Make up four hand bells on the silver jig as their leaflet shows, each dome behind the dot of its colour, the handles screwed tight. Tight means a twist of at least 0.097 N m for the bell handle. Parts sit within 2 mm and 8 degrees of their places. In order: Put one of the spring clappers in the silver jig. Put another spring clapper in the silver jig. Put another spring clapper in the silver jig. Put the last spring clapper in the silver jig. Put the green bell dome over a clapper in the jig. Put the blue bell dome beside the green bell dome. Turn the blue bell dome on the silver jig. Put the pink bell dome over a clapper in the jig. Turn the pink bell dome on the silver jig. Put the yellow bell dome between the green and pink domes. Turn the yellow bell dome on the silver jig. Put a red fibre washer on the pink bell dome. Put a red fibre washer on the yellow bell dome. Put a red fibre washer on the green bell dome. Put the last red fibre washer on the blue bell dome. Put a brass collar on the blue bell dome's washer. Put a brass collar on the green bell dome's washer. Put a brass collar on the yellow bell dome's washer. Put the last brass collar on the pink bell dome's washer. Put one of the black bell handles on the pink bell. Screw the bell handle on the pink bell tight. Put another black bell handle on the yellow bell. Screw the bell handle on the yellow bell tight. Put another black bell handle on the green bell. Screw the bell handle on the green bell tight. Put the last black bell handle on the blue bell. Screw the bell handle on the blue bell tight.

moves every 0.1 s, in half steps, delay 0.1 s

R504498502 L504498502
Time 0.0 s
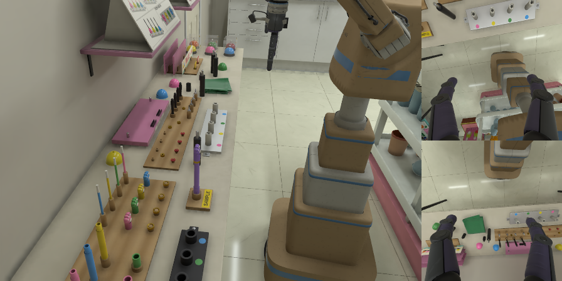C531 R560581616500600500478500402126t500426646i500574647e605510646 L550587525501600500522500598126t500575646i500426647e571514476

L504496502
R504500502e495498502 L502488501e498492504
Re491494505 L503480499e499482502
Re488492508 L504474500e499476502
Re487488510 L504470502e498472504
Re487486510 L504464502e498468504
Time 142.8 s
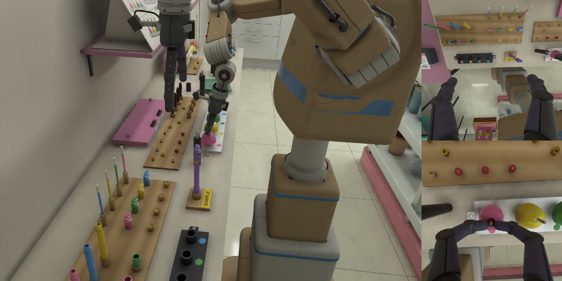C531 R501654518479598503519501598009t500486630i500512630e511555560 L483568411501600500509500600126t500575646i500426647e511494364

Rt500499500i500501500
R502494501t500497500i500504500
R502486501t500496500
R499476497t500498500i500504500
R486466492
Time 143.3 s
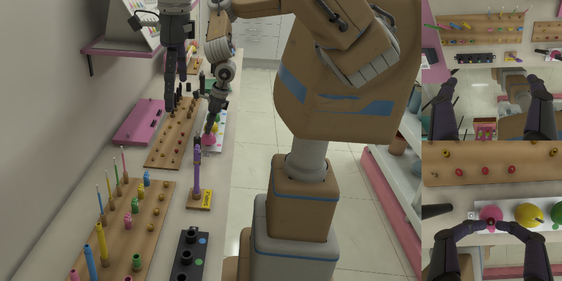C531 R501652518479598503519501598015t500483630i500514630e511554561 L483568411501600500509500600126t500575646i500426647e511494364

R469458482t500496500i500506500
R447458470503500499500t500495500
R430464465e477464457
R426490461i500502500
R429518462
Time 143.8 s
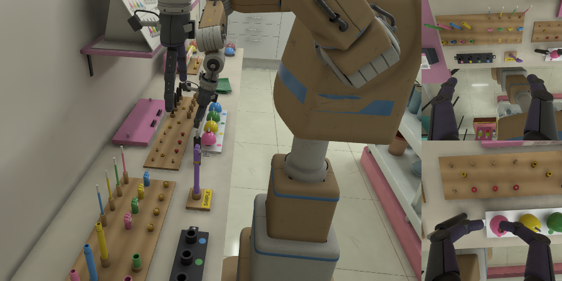C531 R489643512480598504519500598026t500478630i500520631e507546554 L483568411501600500509500600126t500575646i500426647e511494364

R445544471
R457558479499498502500
R470556484
R479544489
R489530495
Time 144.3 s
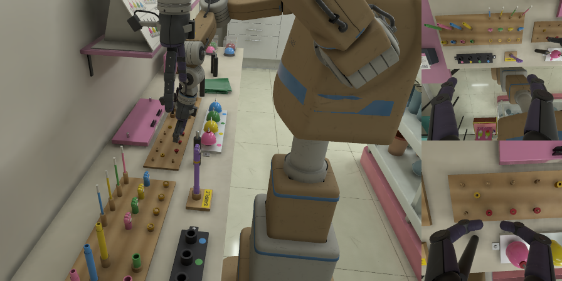C531 R474654504480598504519499598027t500478630i500521631e505554542 L483568411501600500509500600126t500575646i500426647e511494364

R498518499
R502508501
hold
hold
hold
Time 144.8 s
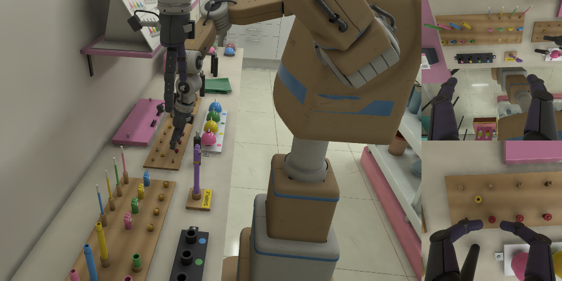C531 R472659503480598504518500598027t500478630i500521631e505558539 L483568410501600500509500600126t500575646i500426647e511494364

hold
R503498503
hold
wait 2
R502504501
R504514502500502500500
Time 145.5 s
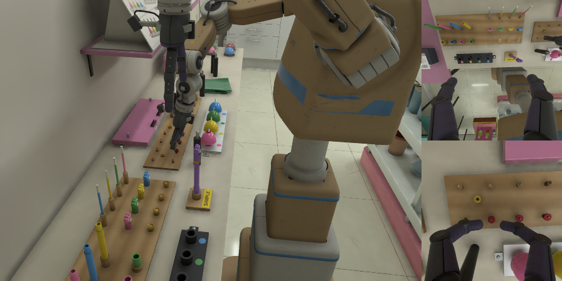C531 R472660504479598504518500598027t500478630i500521631e505558540 L483568410501600500509500600126t500575646i500426647e511494364

R504520502
R503522503
R504518502
R502510501t500506500i500495500
R502504501
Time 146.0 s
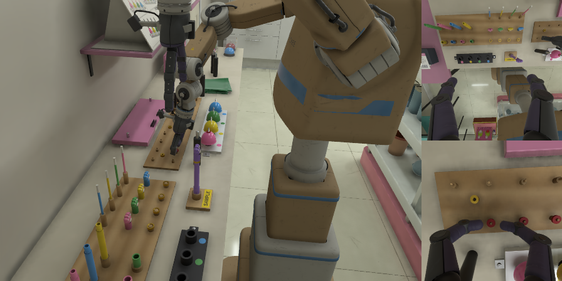C531 R472665504480598504519500598027t500478630i500521631e506561538 L483568410501600500509500600126t500575646i500426647e511494364

Rt500505500i500495500
Rt500503500i500495500
R504498502t500502500i500495500
Rt500502500i500495500
R502498501t500503500i500495500
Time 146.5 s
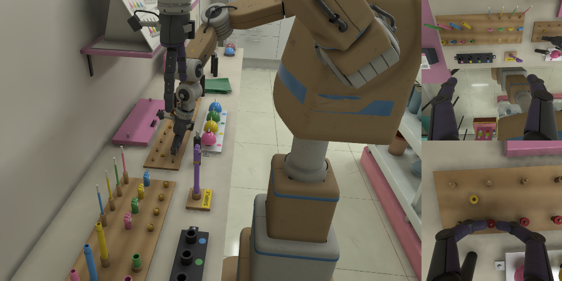C531 R472666504480598504519500598012t500485630i500513631e506562538 L483568410501600500509500600126t500575646i500426647e511494364

Rt500504500i500495500
Rt500501499i500497499
Rt500502497i500495496
R502500501498500499500
Rt500505498i500493497
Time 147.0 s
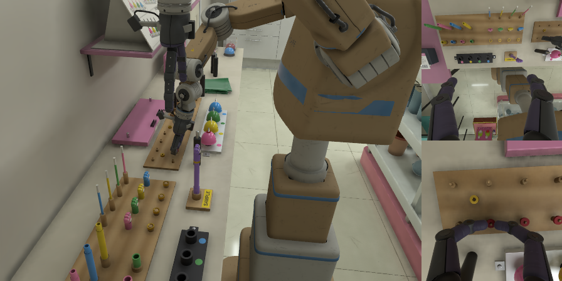C531 R472666504480598504519500598010t500485630i500512631e506562538 L483568410501600500509500600126t500575646i500426647e511494364

Ri500493497
R504494502
R504486502
R505474504
R515460515
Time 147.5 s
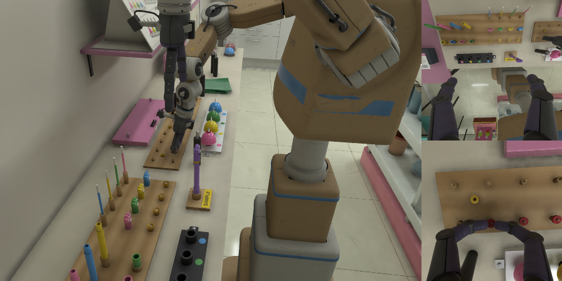C531 R472664504480598503519500598010t500486631i500512631e506561539 L483568410501600500509500600126t500575646i500426647e511494364

R526448531
R538440543
R546436553
R554450561
R562466569
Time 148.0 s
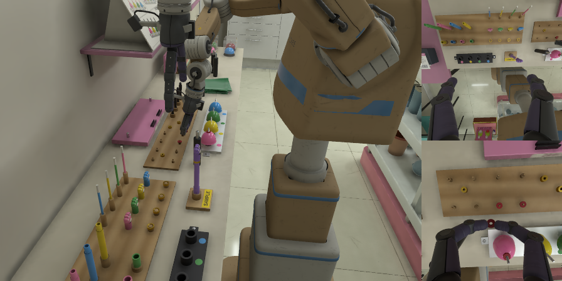C531 R481650514479598503519501598010t500486631i500512631e507551553 L484568411501600500509500600126t500575646i500426647e511494364

R564482574503500499500
R562492573
R559496565
R550496555
R540492544
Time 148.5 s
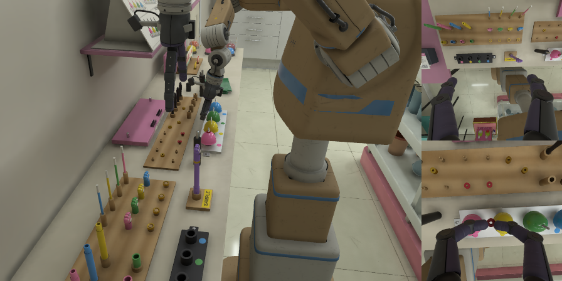C531 R497646533479598504519500598009t500486631i500511631e518547573 L484568411501600500509500600126t500575646i500426647e511494364

R530492531e525490533
R517498516e512496516
R507506505e503504503
Re499504502
hold
